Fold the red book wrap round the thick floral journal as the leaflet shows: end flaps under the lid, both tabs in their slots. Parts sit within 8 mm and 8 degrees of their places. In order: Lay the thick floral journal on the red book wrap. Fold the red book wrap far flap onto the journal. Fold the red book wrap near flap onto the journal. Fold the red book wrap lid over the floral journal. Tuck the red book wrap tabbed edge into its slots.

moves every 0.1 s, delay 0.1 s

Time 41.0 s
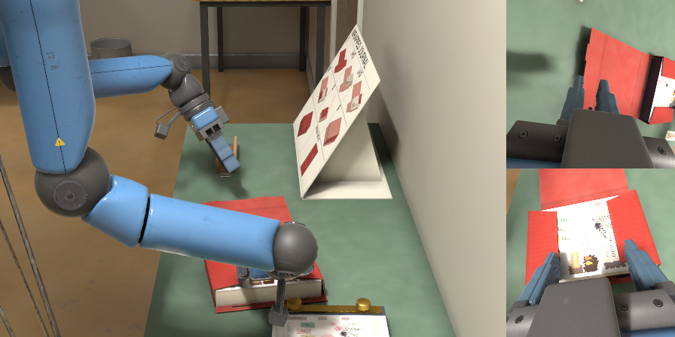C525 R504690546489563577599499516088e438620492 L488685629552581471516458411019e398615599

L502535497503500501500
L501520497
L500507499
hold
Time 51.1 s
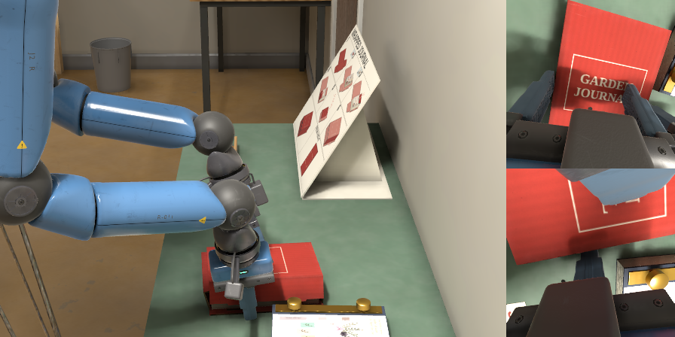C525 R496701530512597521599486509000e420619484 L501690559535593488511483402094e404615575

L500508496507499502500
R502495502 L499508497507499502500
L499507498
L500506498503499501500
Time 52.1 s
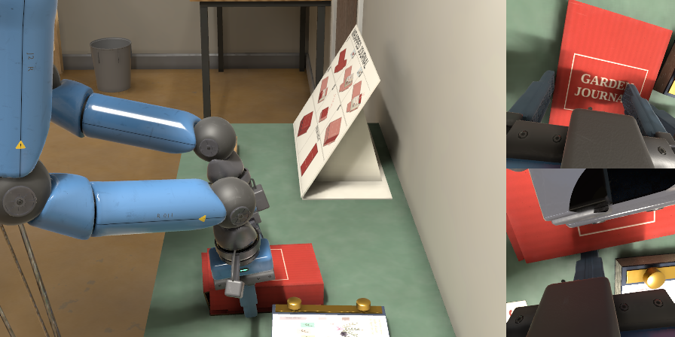C525 R496699530512597522599486509000e420619484 L501691558534594495512490401094e405614574

R501500505
R501499506
R501499505 L500504498502500500500
L500504498502500500500
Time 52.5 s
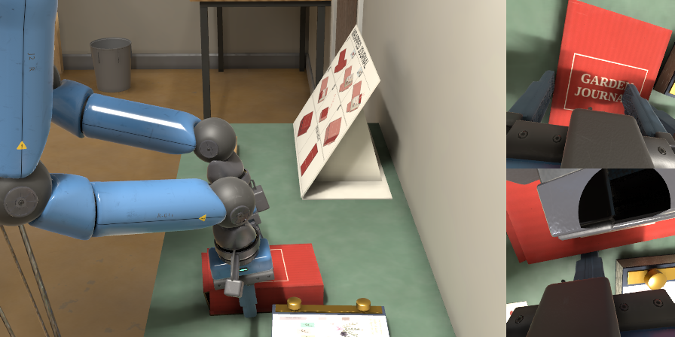C525 R496699530512597521599486509000e421619484 L501691558533594495512491401094e405614574

R501500504 L500505498503500501500
hold
R502499504
hold
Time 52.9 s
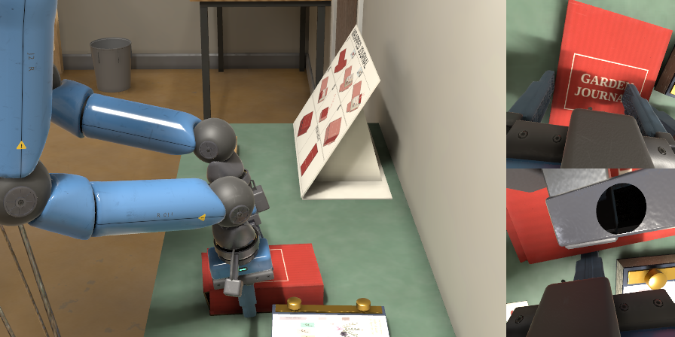C525 R495699530512597521599486509000e420619484 L501691558533594497512493401094e406614573

hold
R501492499505502501500 L499492501498502500500
R500482495509504501500 L495480503494504501484
R500473495513503501500 L479479500495503503500
R502468501515501502500 L458489494498502507468
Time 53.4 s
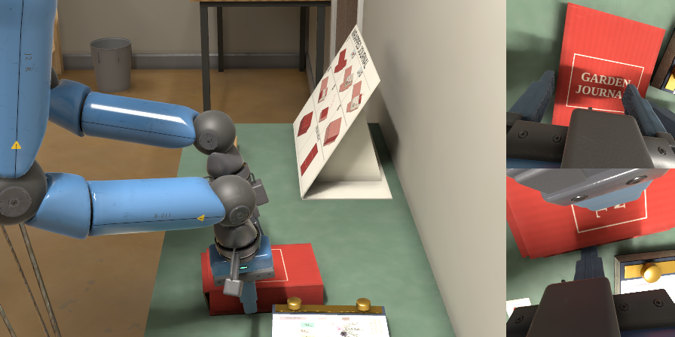C525 R496696530512596527599486505000e417618484 L500687558533594491509488401094e403615575

R507477513514498505500 L449496491499502509500
R512491523512496508500 L449500490499501509479
R515499526511496509500 L455509491499501508500
R514503524510497508500 L464519493499501507500
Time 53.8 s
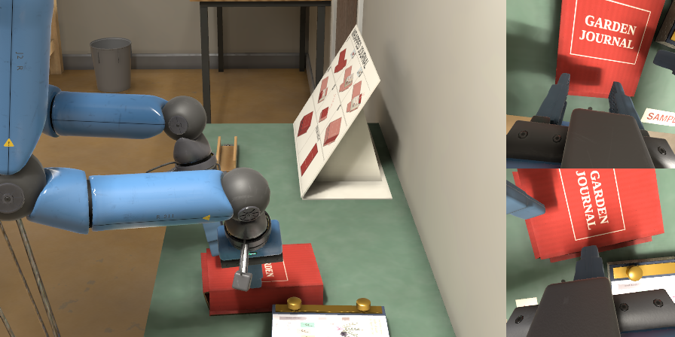C525 R499686536503588548600494505000e424620488 L477684555520597488508486401050e386619577

R509509515506498505500 L481526496
R503513506502499502500 L498528499500500502500
R499509501 L507517500
L508505501
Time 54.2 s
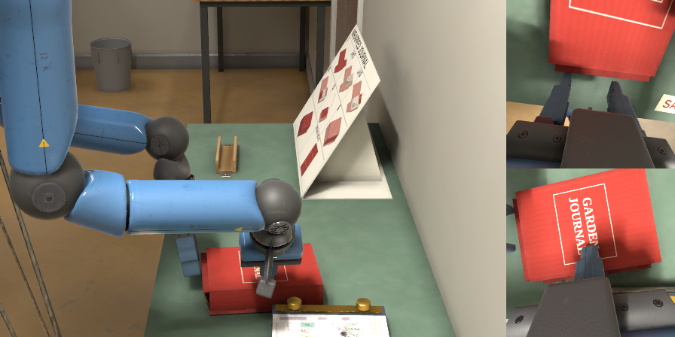C525 R503689542496584555600500508000e430620490 L471694553515598487507486401050e386620577

L509500501
L508500501
L506500501
hold
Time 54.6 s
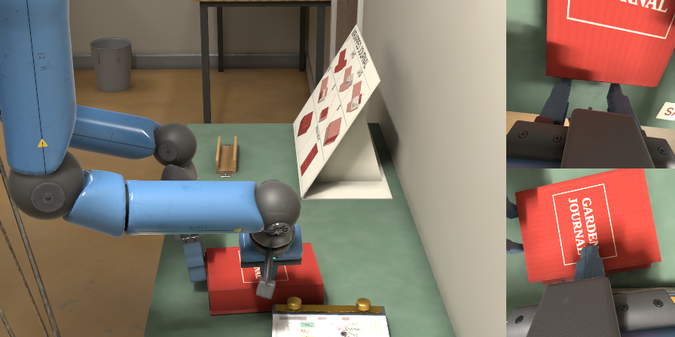C525 R503689542497583555600499507000e430620490 L473696554514598487508486401050e389619576

hold
R498496498 L496492501500500498504
R498486496499500501537 L488485503499499496520
R500476489498500499500 L486478510497498493500
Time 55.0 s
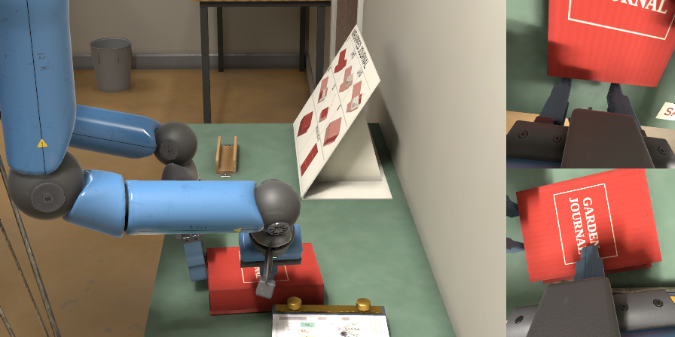C525 R503688541496584555600500507000e429620490 L472693554516598487508486401050e384620577

R499472481497499498540 L490470517495498490536
R498471477497499498540 L492467519494498490500
R498473476496500498540 L494468518494498490531
R500479480497500499540 L496475514496498492500
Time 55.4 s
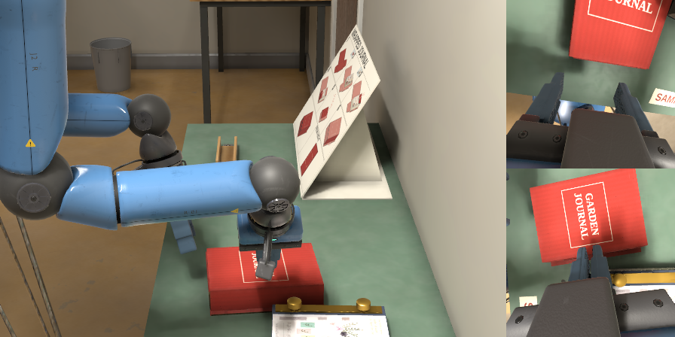C525 R502675533498586551600497508022e424620489 L468680561529594480508477403084e370620579

R501486486498500500540 L498483510497499495500
R501493493499500500540 L499491506
R501498498499500500536 L500497502500500499500
L500500500
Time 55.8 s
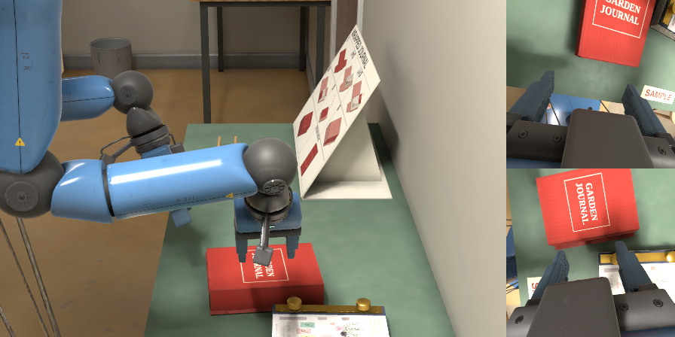C525 R502670527499587549600497508080e423620490 L467674565536591477508473404094e366620579

hold
R499500500
hold
L499500500
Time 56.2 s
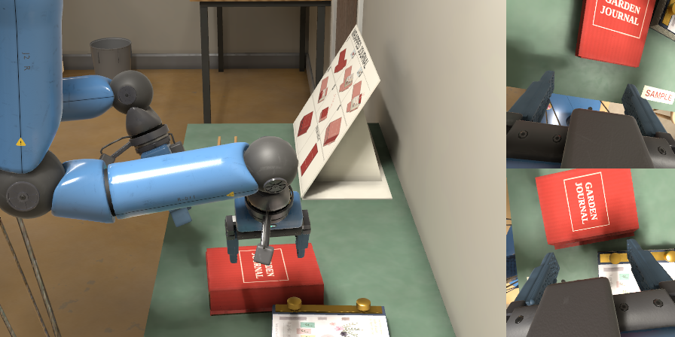C525 R502670527499588548600497508094e423620490 L467674565536590478508473404094e366620579

R500500500
hold
hold
hold
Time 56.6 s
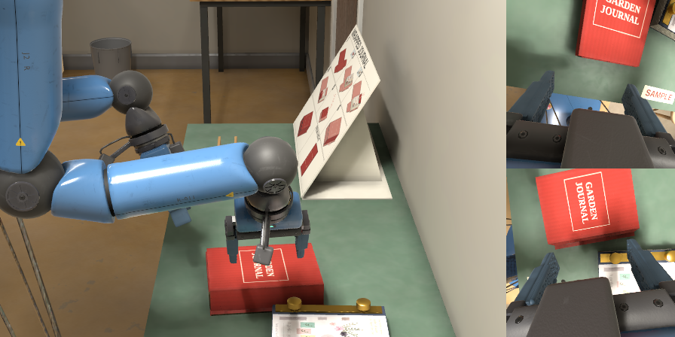C525 R502670527499588548600497508094e423620490 L467674565536590478508473404094e366620579

hold
hold
hold
hold
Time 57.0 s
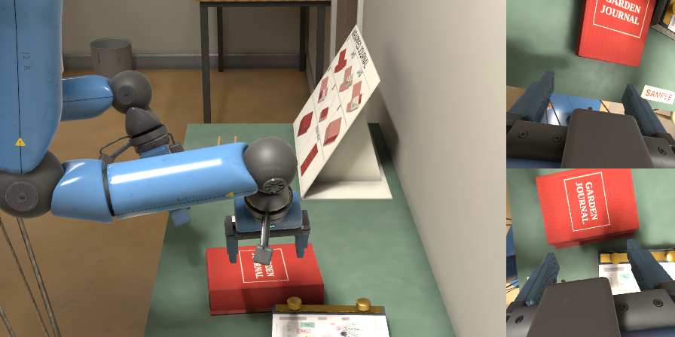C525 R502670527499588548600497508094e423620490 L467674565536590478508473404094e366620579

done
